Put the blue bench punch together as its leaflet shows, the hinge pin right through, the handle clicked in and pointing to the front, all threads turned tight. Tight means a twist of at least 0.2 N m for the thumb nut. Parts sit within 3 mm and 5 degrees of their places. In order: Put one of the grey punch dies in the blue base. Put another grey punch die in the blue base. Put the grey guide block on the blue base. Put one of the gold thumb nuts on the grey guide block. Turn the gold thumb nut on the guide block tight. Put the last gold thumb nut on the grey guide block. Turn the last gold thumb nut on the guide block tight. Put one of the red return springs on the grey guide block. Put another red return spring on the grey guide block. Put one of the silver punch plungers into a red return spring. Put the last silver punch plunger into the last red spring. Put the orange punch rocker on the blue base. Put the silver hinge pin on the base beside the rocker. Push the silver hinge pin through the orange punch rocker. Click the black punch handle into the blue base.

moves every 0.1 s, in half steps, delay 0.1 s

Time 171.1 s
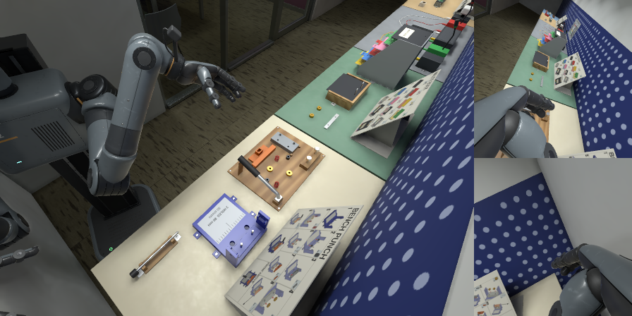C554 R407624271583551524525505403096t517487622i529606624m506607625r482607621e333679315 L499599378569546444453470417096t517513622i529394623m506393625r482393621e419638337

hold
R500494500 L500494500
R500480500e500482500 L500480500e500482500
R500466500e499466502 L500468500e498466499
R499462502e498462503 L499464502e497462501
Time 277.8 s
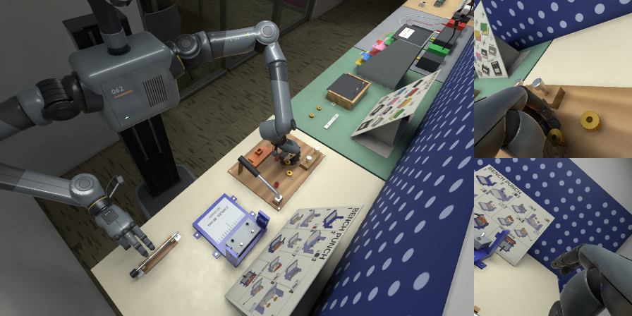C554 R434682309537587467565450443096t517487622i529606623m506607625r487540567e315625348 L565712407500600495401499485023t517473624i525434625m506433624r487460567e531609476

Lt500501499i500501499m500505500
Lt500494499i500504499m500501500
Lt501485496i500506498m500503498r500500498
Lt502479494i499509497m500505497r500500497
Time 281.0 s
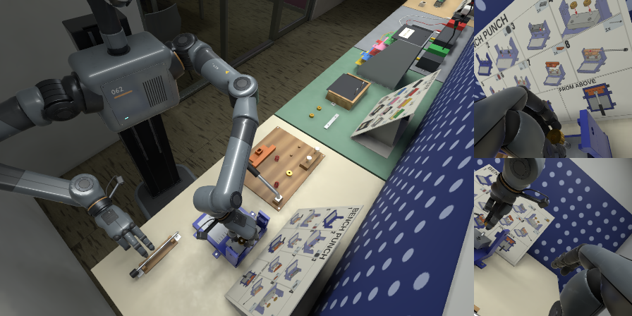C554 R434682309537587467565450442096t517487622i529606623m506607625r487540567e315625348 L511694314499600495403500524018t517470624i525436625m506436624r486457557e510618404

Lt502484495i499510497m500507497
Lt502487496i499509497m500506498
L500500500
L500506500
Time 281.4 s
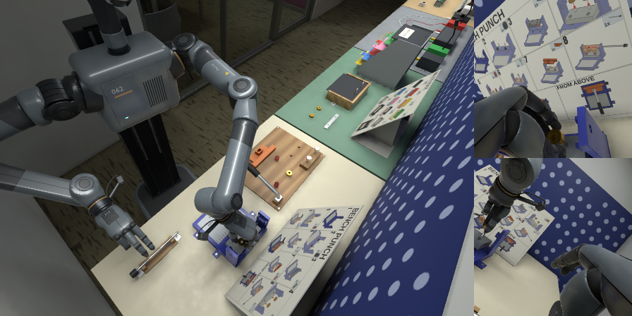C554 R434682309537587467565450443096t517487622i529606623m506607625r487540567e315625348 L511696314498600495403500524018t517471624i525436625m506436624r486457557e510619404

L500510500m500505498
L500510500
L500510500
L502510501
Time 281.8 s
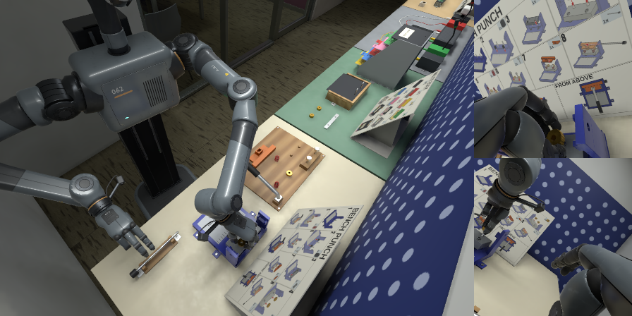C554 R434682309537587467565450443096t517487622i529606623m506607625r487540567e315625348 L511697314498600495403500524019t516471624i525436625m506436624r486457557e510620404

L502510501
L499510502
L499510502
L500506500
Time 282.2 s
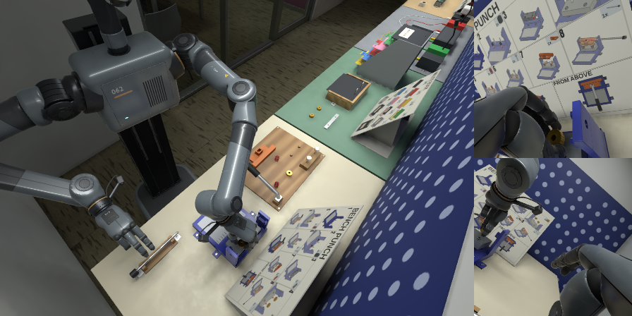C554 R434682309537587467565450443096t517487622i529606623m506607625r487540567e315625348 L511699314498600495403500524019t517471624i525436625m506436624r486457557e509621404

hold
Lt502484496m500506498
hold
Lt502488497i499507498m500505498
Lt501496499i500502499m500502499
Lt500501500i500499500m500499500
Lt500502500i500499500m500499500
Lt500502500i500498500m500498500
Lt500502500i500498500m500498500
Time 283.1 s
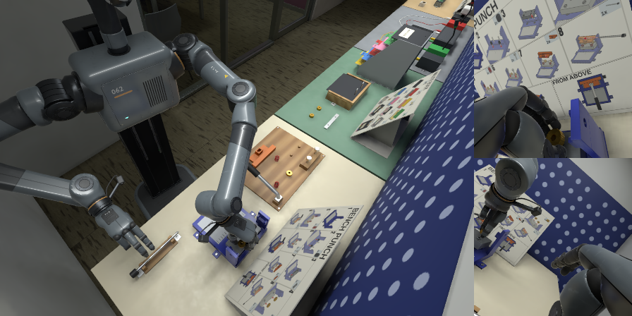C554 R434682309537587467565450443096t517487622i529606623m506607625r487540567e315625348 L511700314498600495403500524022t517473624i525434625m506435624r486457557e509621404

Lt500505500i501494500m500494500r500501501
Lt500506500i501493500m500493500r500501505
Li500495500r500503507
Lr500502507
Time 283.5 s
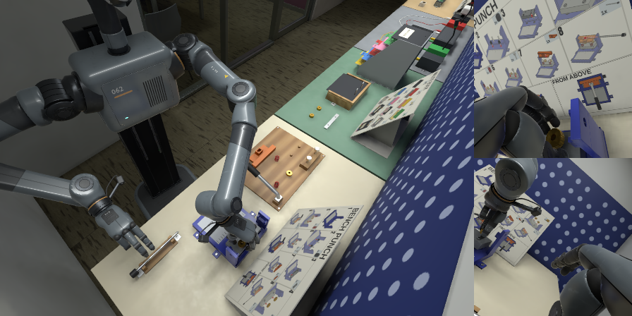C554 R434682309537587467565450443096t517487622i529606623m506607625r487540567e315625348 L511700314498600495403500524033t517478624i526428625m506428624r487458560e509621404

Lt500502500r500501505
Lt500502500r500500503
L500498500
L499486502500504500500r500500501
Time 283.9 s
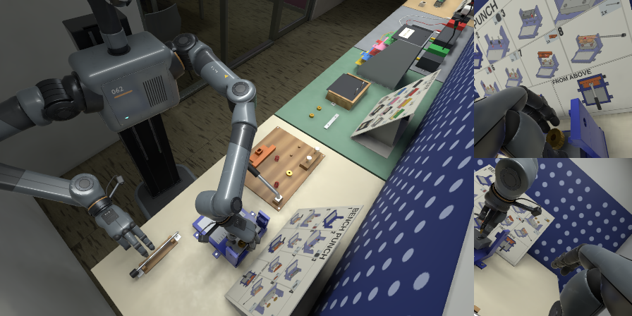C554 R434682309537587467565450443096t517487622i529606623m506607625r487540567e315625348 L511700314498600495403500524036t517479624i526427625m506427624r487460566e509621404

L499474502498506499500
L500474500497510501500
L500482500496514502500
L502490501496510502500
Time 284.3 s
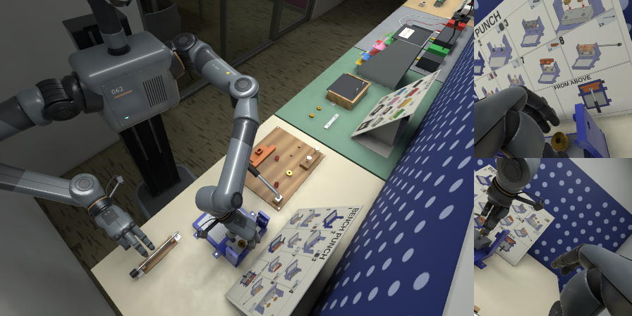C554 R434682309537587467565450443096t517487622i529606623m506607625r487540567e315625348 L511696314498600493404500530037t517480624i526427625m506427624r487460567e511619405

Lt500499500
hold
hold
Lt500501500i500498500m500501500
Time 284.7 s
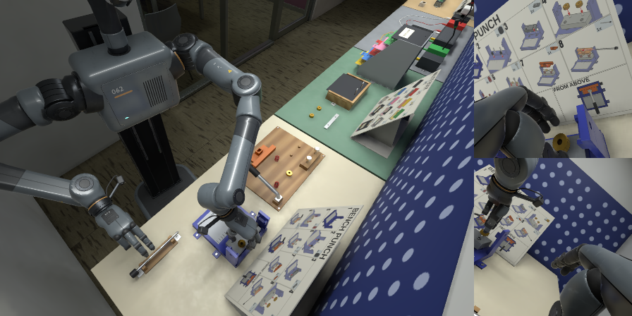C554 R434682309537587467565450443096t517487622i529606623m506607625r487540567e315625348 L511695314497600492405500533036t517479624i526427625m506427624r487460567e513618407

Lt500508502i501491502m500509496
Lt500520501i502479501m500521480
Lt500526500i502476500m500527462
Lt500525497i502478497m500519458
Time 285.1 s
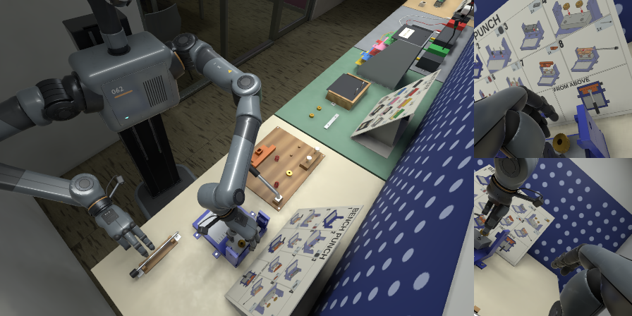C554 R434682309537587467565450443096t517487622i529606623m506607625r487540567e315625348 L511695314497600492405500532048t517492625i527412627m506443611r487460567e513618407

hold
Lm500501489
Lm500500496
hold
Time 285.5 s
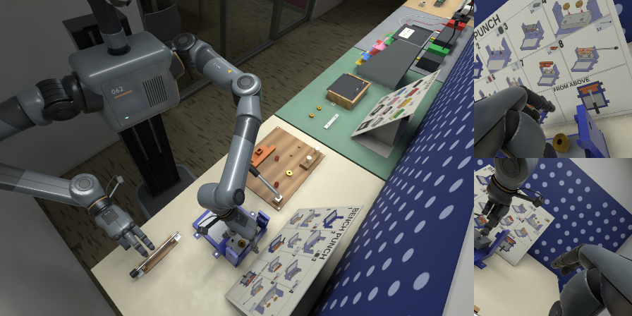C554 R434682309537587467565450443096t517487622i529606623m506607625r487540567e315625348 L511695314497600492405500532069t517512622i529398625m506456576r487460567e513618407

L494502506502496494500t500496501i499504500m500500499
L483508511504488483500t500490501i499510500
L477514513504484476500t500490501i499510500
L476518515505484474500i499507499
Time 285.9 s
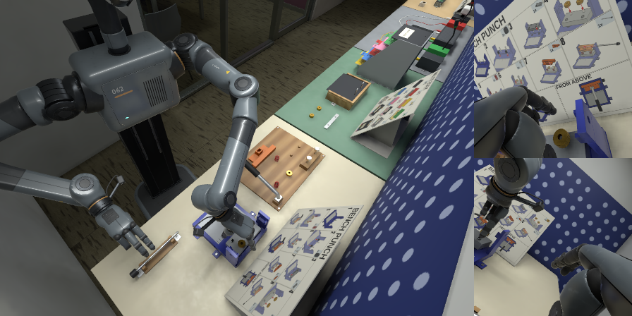C554 R434682309537587467565450443096t517487622i529606623m506607625r487540567e315625348 L509696315505600494404507527058t517505623i528406626m506456575r487460567e511618405

L482522512503488481500t500494500i500500499
L491524506502494489500t500497501i500499500
L497520501t500492501i499505500m500500499r500500499
L493510496t500497500i500502500m500500499r500500501
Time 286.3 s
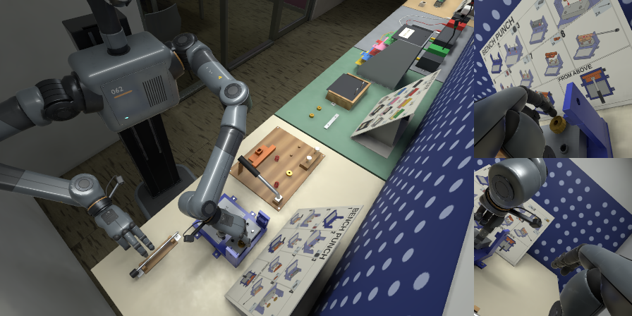C554 R434682309537587467565450442096t517487622i529606623m506607625r487540567e315625348 L507701317517598497404517521050t517499624i528409625m506456575r487460567e505620400

L484504492t500496500i500504500r500500499
L473502487t500490500i499510500m500500497r500500498
L466500487t501484500i499518500r500500497
L466500494t501488500i499518500m500500497r500500497
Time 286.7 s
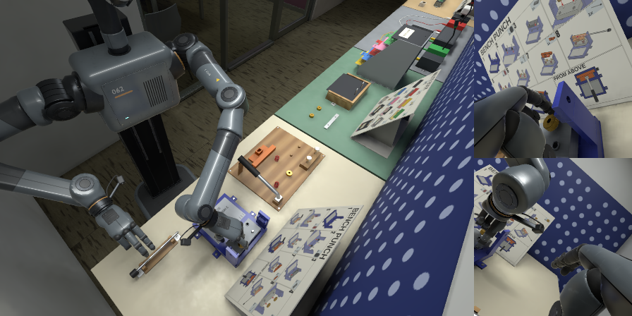C554 R434682309537587467565450443096t517487622i529606623m506607625r487540567e315625348 L504702315517598497404518520042t517490624i528408625m506456573r487460565e502621398

L466500509t500509499i500503500m500500503r500500502
L473500523
L488498526i501491500
L500500529500498500500i501495500
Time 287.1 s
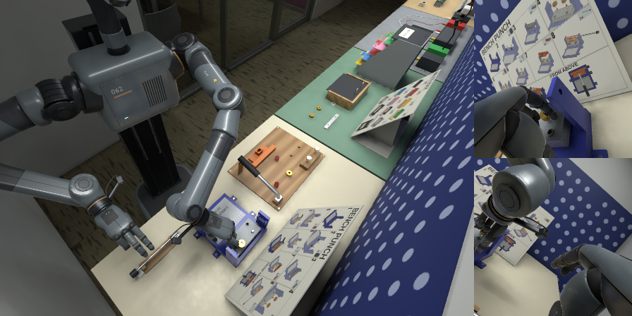C554 R434682309537587467565450442096t517487622i529606623m506607625r487540567e315625348 L498702316517598497404517521039t517491624i527416625m506456574r487460566e500621397

L510500528
L517500525i501496499
L526500519i501495499
L529500507
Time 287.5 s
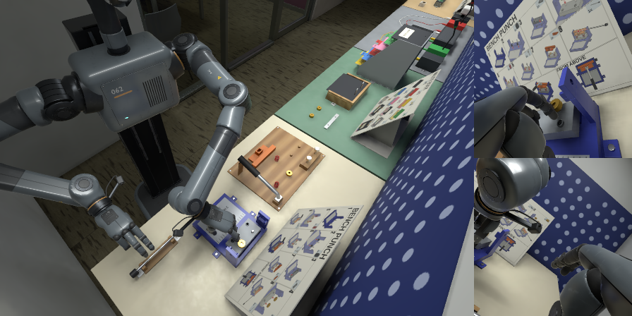C554 R434682309537587467565450442096t517487622i529606623m506607625r487540567e315625348 L499702322517598496404518521045t517496623i527415625m506456575r487460566e504619399

L528500494i501493500
L524500482i501492500
L519500472i501491500
L504500464
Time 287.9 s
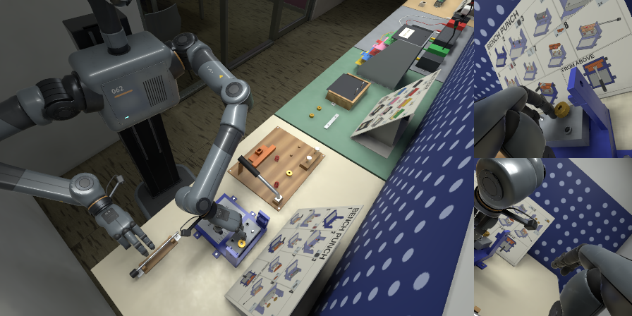C554 R434681310537587467565450443096t517487622i529606623m506607625r487540567e315625348 L504702322517598497403518519047t517496623i527410625m506456575r487460566e505619401

L490500465
R497500498 L481498471i500502500
L474498481i500505500
L473498494i499507500
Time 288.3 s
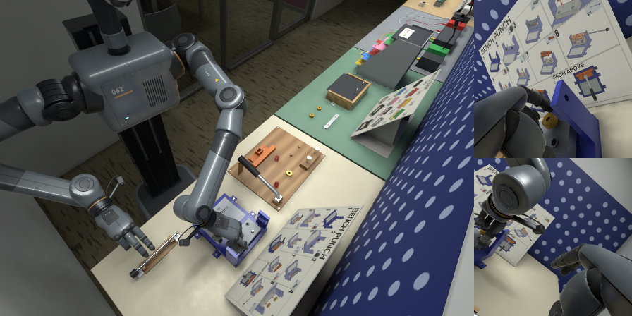C554 R434682309537587467565450443096t517487622i529606623m506607625r487540567e315625348 L503702315517598497403517520050t517496623i528403624m506456575r487460566e501621397

L477500506i499508501
R501500503 L479500517i499510501
L484500528i499511501
L496500536i499510501
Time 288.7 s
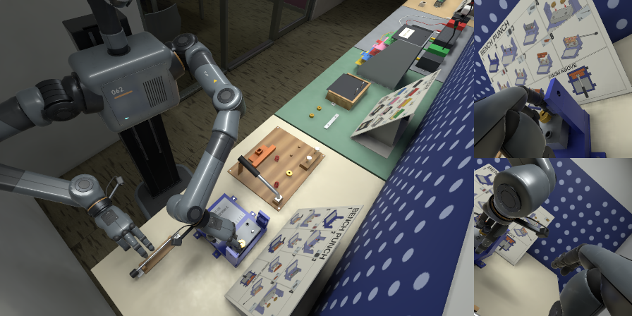C554 R434682309537587467565450442096t517487622i529606623m506607625r487540567e315625348 L498702315517598496404517521049t517496623i528406624m506456575r487460566e499621396

R504496505 L514502538
L520500528i500499500
L522500517i500496500
R498502496 L521500504
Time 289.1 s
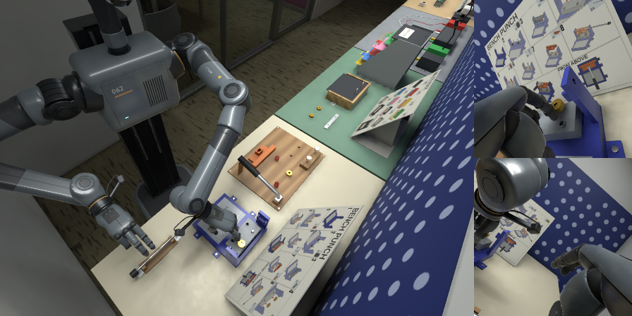C554 R434681310537587467565450443096t517487622i529606623m506607625r487540567e315625348 L500702323517598496404518520044t517496623i527416625m506456575r487460566e504619399

L522500493i501494500
L521500483
L516500472i501492499
R501502498 L505500463i501492499
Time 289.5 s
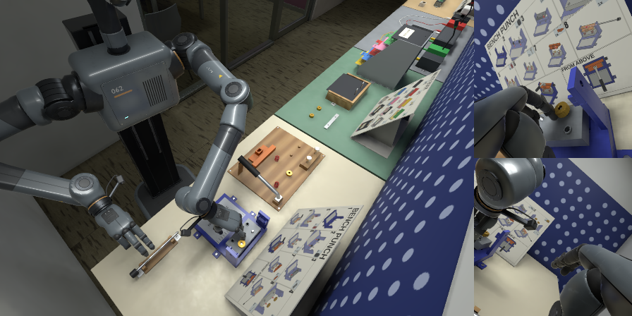C554 R434681310537587467565450443096t517487622i529606623m506607625r487540567e315625348 L504702322517598497403518519044t517496623i527415625m506456575r487460566e505619401

R498502496 L490500460i501494499
L478500469i500499500
L472498481i500503500
L471498493i500505501
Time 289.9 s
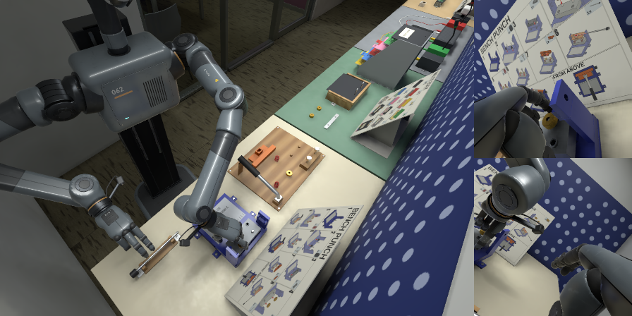C554 R434682309537587467565450442096t517487622i529606623m506607625r487540567e315625348 L503702315517598497403517520050t517496623i528403624m506456575r487460566e501621397

R502498504 L475498505i499508501
L479500517i499510501
L485500526i499511501
R501498503 L496500536i499510501
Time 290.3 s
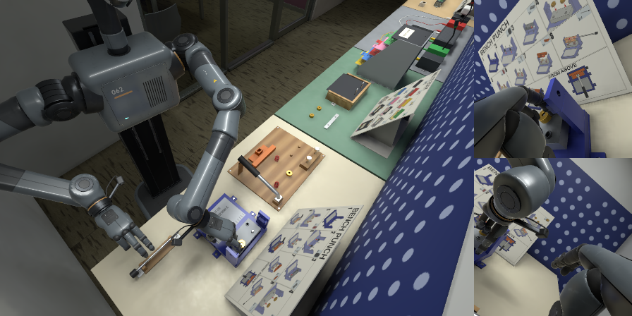C554 R434682309537587467565450442096t517487622i529606623m506607625r487540567e315625348 L498702315517598496404517521048t517496623i528407624m506456575r487460566e499621396

L511502541
L520500532i500501500
L522500517i500497500
L522502503i500496500
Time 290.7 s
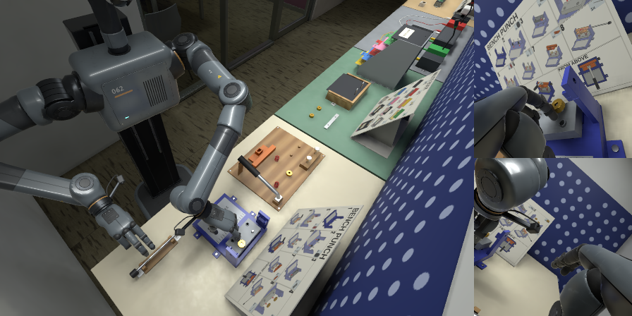C554 R434681310537587467565450443096t517487622i529606623m506607625r487540567e315625348 L499702322517598496404518520044t517496623i527416625m506456575r487460566e504619399

R497502498 L520502492i501495500
L518500483
L513500473i501493500
R501500498 L503500463
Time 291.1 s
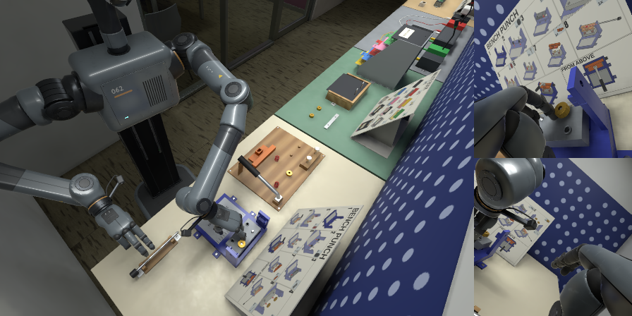C554 R434681310537587467565450443096t517487622i529606623m506607625r487540567e315625348 L505702322517598497403518519045t517496623i527415625m506456575r487460566e505619400

R498502496 L488500461i501495499
L476498467
L470498480i500504500
L471498493i499506501
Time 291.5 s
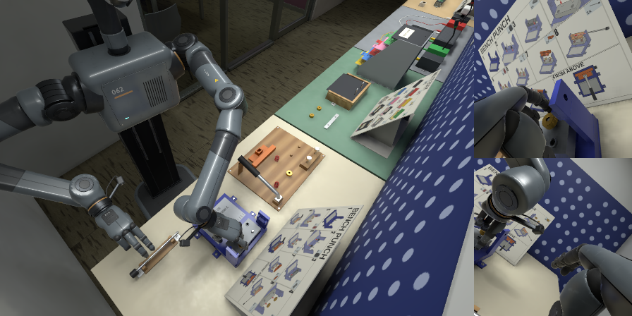C554 R434682309537587467565450442096t517487622i529606623m506607625r487540567e315625348 L503703315517598497403517520050t517496623i528404624m506456575r487460566e501621397

R503498502 L477498506i499507501
L479500517i499509501
L487500527i499509501
L497500537i499508501
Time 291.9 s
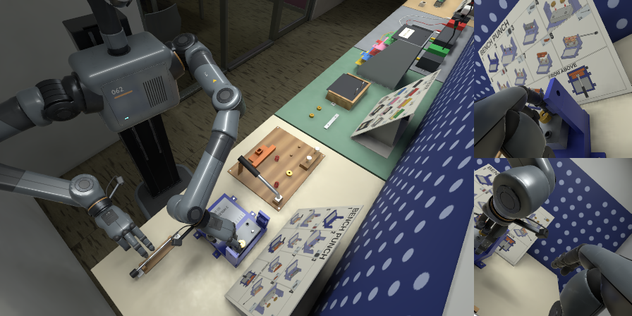C554 R434682309537587467565450442096t517487622i529606623m506607625r487540567e315625348 L498702315517598496404517521048t517496623i528408625m506456575r487460566e499620396

R501498506 L510502540i499506500e527502518
R504498505 L520502532e529500521
L524502518i500499500
L521500504i500496500
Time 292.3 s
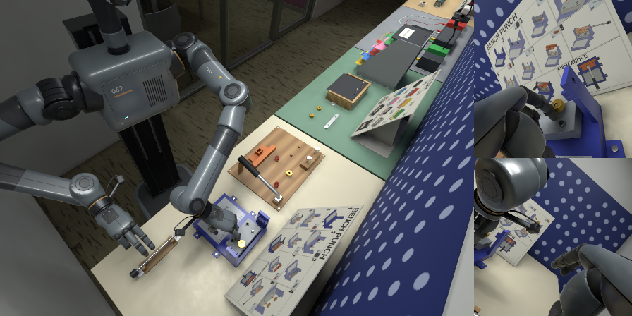C554 R434681310537587467565450443096t517487622i529606623m506607625r487540567e315625348 L499702322517598496404518521043t517496623i527417625m506456575r487460566e504620400

R497500498 L517500492i501495500
L518500483i501493500
L516500472i501491500
R501502498 L504500464i501492499
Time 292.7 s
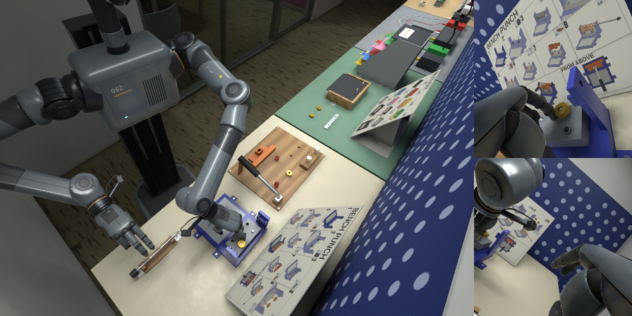C554 R434681310537587467565450443096t517487622i529606623m506607625r487540567e315625348 L505702322517598497403518519045t517496623i527414625m506456575r487460566e505620401

L492500468i501495499
L489500483
L492498495i500503501
Li500505501
